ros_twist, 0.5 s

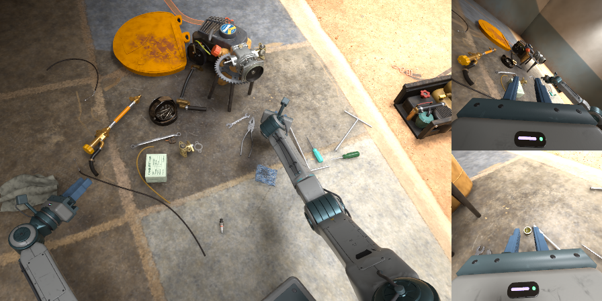R 742 -661 59, 40 -68 -62, -86 -50 0, 28. L 823 91 211, 38 -92 -9, -69 -35 64, 33. Camera 228 87 1167, 39 -36 -85, -61 -79 6

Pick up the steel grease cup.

right_twist: {linear: {x: 0.011, y: -0.022, z: -0.044}, angular: {x: 0.00, y: 0.00, z: 0.01}}
right_gripper: {position: 0.028}
left_twist: {linear: {x: -0.001, y: -0.001, z: 0.000}, angular: {x: 0.00, y: 0.00, z: 0.00}}
left_gripper: {position: 0.033}
